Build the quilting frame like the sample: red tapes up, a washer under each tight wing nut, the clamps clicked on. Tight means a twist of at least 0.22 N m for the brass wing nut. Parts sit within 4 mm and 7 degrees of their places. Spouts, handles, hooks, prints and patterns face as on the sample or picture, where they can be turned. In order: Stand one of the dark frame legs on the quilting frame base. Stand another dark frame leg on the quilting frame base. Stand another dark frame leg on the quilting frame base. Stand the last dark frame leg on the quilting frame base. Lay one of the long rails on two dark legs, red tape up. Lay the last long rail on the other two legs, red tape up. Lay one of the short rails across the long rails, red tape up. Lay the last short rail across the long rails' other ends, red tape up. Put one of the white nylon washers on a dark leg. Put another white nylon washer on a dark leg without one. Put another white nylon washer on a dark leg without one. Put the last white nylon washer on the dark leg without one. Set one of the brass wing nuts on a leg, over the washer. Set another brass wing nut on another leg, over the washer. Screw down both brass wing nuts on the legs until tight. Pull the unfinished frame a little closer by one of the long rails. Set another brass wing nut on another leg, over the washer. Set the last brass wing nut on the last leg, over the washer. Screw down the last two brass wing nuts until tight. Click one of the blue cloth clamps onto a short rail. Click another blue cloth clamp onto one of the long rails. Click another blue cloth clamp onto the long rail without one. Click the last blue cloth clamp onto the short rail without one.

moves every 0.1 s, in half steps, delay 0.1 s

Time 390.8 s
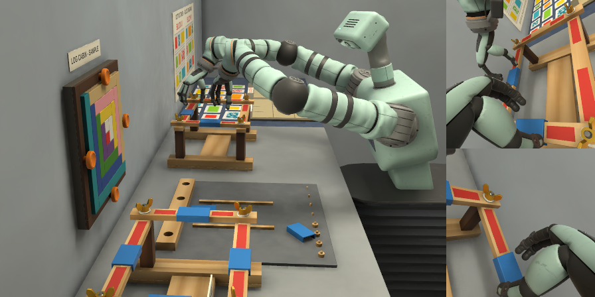C519 R476605686499600501412500452046t513510605i518568605m503569605e561571731 L502598650500600500562500422045t512490604i518432605m503432605e546569565

R518488493499472498500 L528492499500464500500
R518488493499472498500 L530492501500464500500
R516488494500472500500e493506492 L530492501500464500500
R516490494500472500500 L528494499500464500500
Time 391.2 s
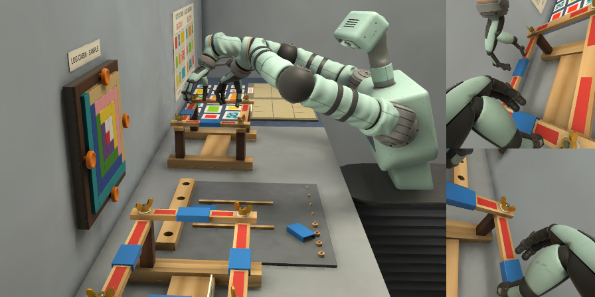C519 R479603684500600501425500434046t513510605i518568605m503569605e561572731 L508597650500600501581501442045t512490604i518432605m503432605e549561565

R518488493500472500500 L530496501500464500500
R518490493500472500500 L530496501500464500500e517462522
R518490493500472500500 L528496499499462498500
R518488493502472499500 L528496499499462498500
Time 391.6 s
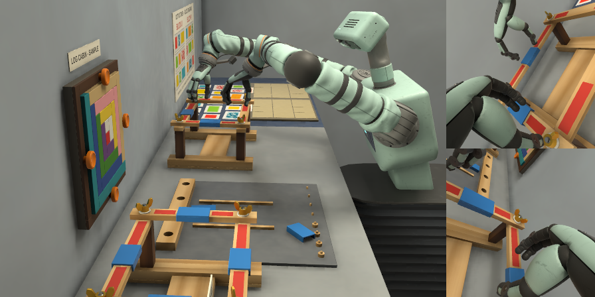C519 R483601683499600500441500419046t513510605i518568605m503569605e560574731 L514597650500600501595500467045t512490604i518432605m503432605e553553569

R518488493502472499500 L530494501500464500500
R519490491500472500500 L531496499500464500500
R519490491500472500500 L531496499500464500500
R519490494500474500500 L528496499500464500500
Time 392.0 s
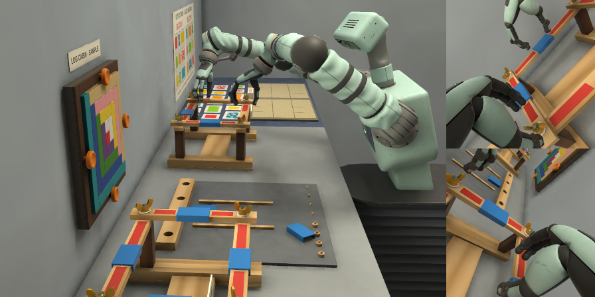C519 R486599682499600501460500408046t513510605i518568605m503569605e559575728 L521597650500600501600501495045t512490604i518432605m503432605e558545575

R518490493500472500500e486514478 L528496499500464500500
R518490493500472500500e483518475 L528496499499464498500
R519492491502472499500e484516472 L528496499499464498500
R518492493502472499500e487514469 L530496501498464501500
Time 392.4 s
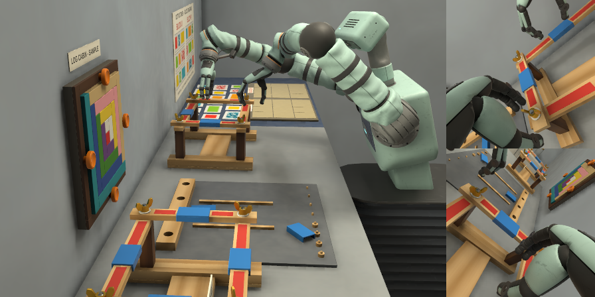C519 R489598680499600501481501402046t513510605i518568605m503569605e557577725 L526596650500600500597500523045t512490604i518432605m503432605e565537583

R518490493500472500500e482512468 L530496501500464500500
R519488491500472500500e489508469 L528496499500464500500
R515492493500480500500e486504472 L523496499500472500500
R509494495500492500500 L511496498500488500500
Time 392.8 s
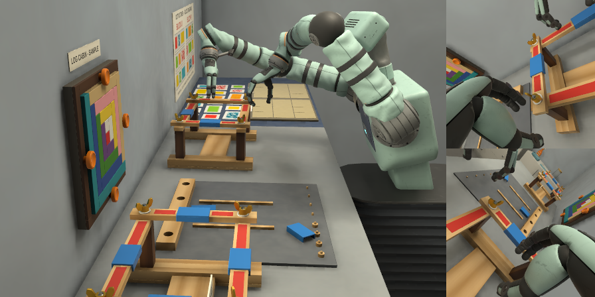C519 R492596679499600500501500400046t513510605i518568605m503569605e554579720 L532596651499600501588500547045t512490604i518432605m503432605e571532591

hold
R503498497
hold
hold
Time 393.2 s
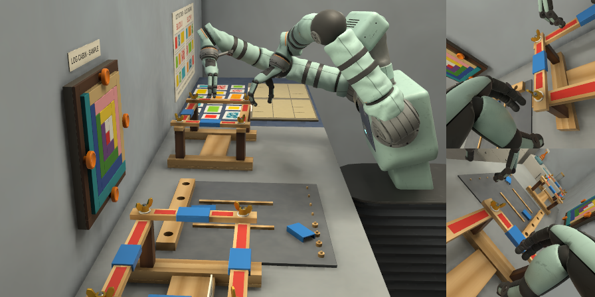C519 R493596679499600500501500400046t513510605i518568605m503569605e554580720 L532596651499600500588500548045t512490604i518432605m503432605e571532591

hold
R506496498
hold
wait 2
B500502500
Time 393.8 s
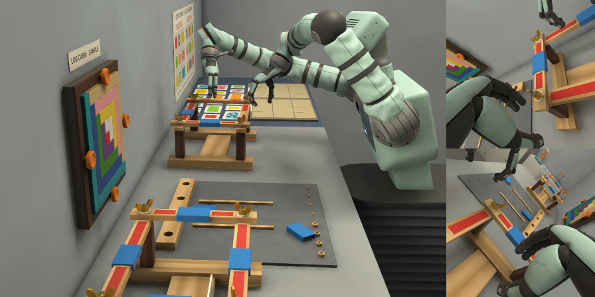C519 R493596679499600500501500400046t513510605i518568605m503569605e554580721 L532596651499600500588500548045t512490604i518432605m503432605e571532591

B499508500
B498516500
B497525500
B496533500
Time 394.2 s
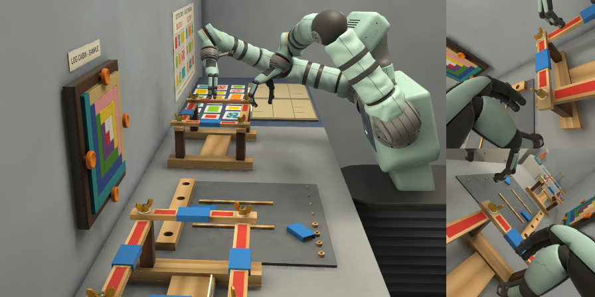C519 R493596673499600500501500400046t513510605i518568605m503569605e555579714 L532596645499600500588501548045t512490604i518432605m503432605e572532584

B495540500
B494547500
B494553500
B493558500
